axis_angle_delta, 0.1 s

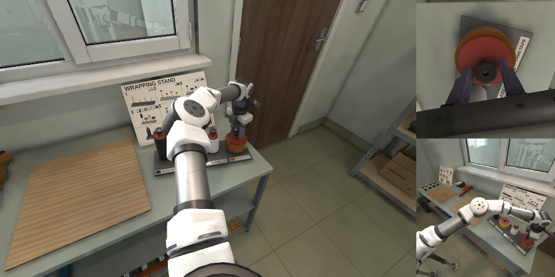R 907 14 105, 1 -1 -100, -64 -77 0, 41. Base. Camera 252 17 656, 72 15 -67, 20 -98 0

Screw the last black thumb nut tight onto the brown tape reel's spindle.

position: 0.0 0.0 0.0; gripper: 3.3
